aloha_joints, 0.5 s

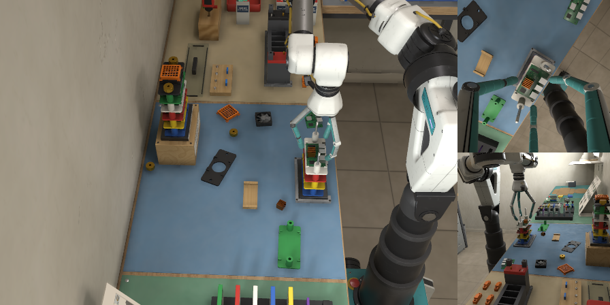R joints 110 51 -105 141 -83 81 88, 264 -134 154, 0 0 -100, -100 1 0, 73, tips 0 -43 199, 37 21 200, -37 21 200. Torso joints 383. Base. Camera 435 868 1283, 5 -65 -76, -100 -4 -2
[1.919, 0.895, -1.825, 2.459, -1.444, 1.420, 1.538, 0.42, 0.000, -0.043, 0.199, 0.037, 0.021, 0.200, -0.037, 0.021, 0.200, 0.383, 0.000, 0.000, 0.000]

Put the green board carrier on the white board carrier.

[1.996, 0.906, -1.749, 2.257, -1.290, 1.504, 1.287, 0.19, 0.000, -0.022, 0.200, 0.019, 0.011, 0.200, -0.019, 0.011, 0.200, 0.383, 0.000, 0.000, 0.000]
